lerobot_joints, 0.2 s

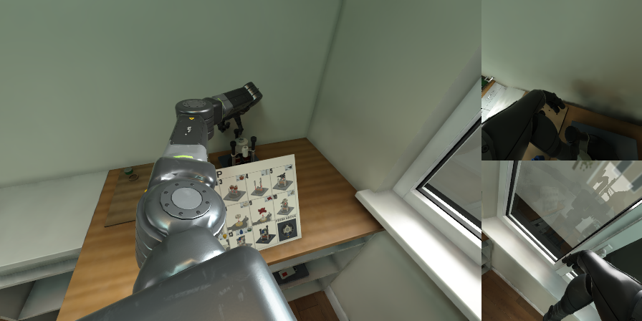R joints 107 49 -66 107 -100 103 -125, 442 -213 1308, 0 0 -100, 100 0 0, 96, tips 15 -12 123, 21 106 124, 4 106 125, -13 107 122, -28 104 102. L joints 71 75 -76 46 53 -90 101, 303 794 1007, 1 0 -100, 63 -77 1, 70, tips 19 1 122, 24 -84 126, 6 -85 125, -10 -40 66, -21 -39 60. Torso joints 384. Base. Head 65 41. Camera 25 78 1484, 32 69 -65, 91 -42 0
{"right_j1.pos": 107.2, "right_j2.pos": 49.0, "right_j3.pos": -65.5, "right_j4.pos": 107.4, "right_j5.pos": -99.7, "right_j6.pos": 102.5, "right_j7.pos": -125.3, "right_grip.pos": 100, "right_thumb_x.pos": 14.9, "right_thumb_y.pos": -12.0, "right_thumb_z.pos": 123.1, "right_index_x.pos": 21.1, "right_index_y.pos": 105.6, "right_index_z.pos": 124.2, "right_middle_x.pos": 3.9, "right_middle_y.pos": 106.3, "right_middle_z.pos": 125.3, "right_ring_x.pos": -12.5, "right_ring_y.pos": 106.7, "right_ring_z.pos": 121.6, "right_little_x.pos": -28.1, "right_little_y.pos": 104.4, "right_little_z.pos": 102.2, "left_j1.pos": 70.9, "left_j2.pos": 75.5, "left_j3.pos": -75.6, "left_j4.pos": 46.1, "left_j5.pos": 53.3, "left_j6.pos": -90.2, "left_j7.pos": 101.4, "left_grip.pos": 73, "left_thumb_x.pos": 19.0, "left_thumb_y.pos": 0.9, "left_thumb_z.pos": 122.2, "left_index_x.pos": 23.6, "left_index_y.pos": -84.5, "left_index_z.pos": 125.8, "left_middle_x.pos": 5.8, "left_middle_y.pos": -84.6, "left_middle_z.pos": 125.5, "left_ring_x.pos": -10.0, "left_ring_y.pos": -40.2, "left_ring_z.pos": 65.9, "left_little_x.pos": -21.5, "left_little_y.pos": -38.8, "left_little_z.pos": 59.8, "t1.pos": 383.6, "forward.pos": 0.0, "left.pos": 0.0, "turn_left.pos": 0.0, "pan.pos": 65.1, "tilt.pos": 40.8}

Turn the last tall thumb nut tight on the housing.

{"right_j1.pos": 107.5, "right_j2.pos": 48.8, "right_j3.pos": -65.5, "right_j4.pos": 107.8, "right_j5.pos": -99.5, "right_j6.pos": 102.8, "right_j7.pos": -124.9, "right_grip.pos": 100, "right_thumb_x.pos": 14.9, "right_thumb_y.pos": -12.0, "right_thumb_z.pos": 123.1, "right_index_x.pos": 21.1, "right_index_y.pos": 105.6, "right_index_z.pos": 124.3, "right_middle_x.pos": 3.9, "right_middle_y.pos": 106.3, "right_middle_z.pos": 125.3, "right_ring_x.pos": -12.6, "right_ring_y.pos": 106.7, "right_ring_z.pos": 121.6, "right_little_x.pos": -28.2, "right_little_y.pos": 104.3, "right_little_z.pos": 102.2, "left_j1.pos": 70.3, "left_j2.pos": 75.9, "left_j3.pos": -75.4, "left_j4.pos": 43.4, "left_j5.pos": 53.5, "left_j6.pos": -88.7, "left_j7.pos": 99.5, "left_grip.pos": 74, "left_thumb_x.pos": 22.0, "left_thumb_y.pos": -1.0, "left_thumb_z.pos": 123.2, "left_index_x.pos": 23.6, "left_index_y.pos": -84.6, "left_index_z.pos": 125.8, "left_middle_x.pos": 5.8, "left_middle_y.pos": -84.7, "left_middle_z.pos": 125.5, "left_ring_x.pos": -10.0, "left_ring_y.pos": -40.3, "left_ring_z.pos": 65.9, "left_little_x.pos": -21.2, "left_little_y.pos": -38.8, "left_little_z.pos": 59.8, "t1.pos": 383.6, "forward.pos": 0.4, "left.pos": -0.1, "turn_left.pos": 0.0, "pan.pos": 65.1, "tilt.pos": 40.8}
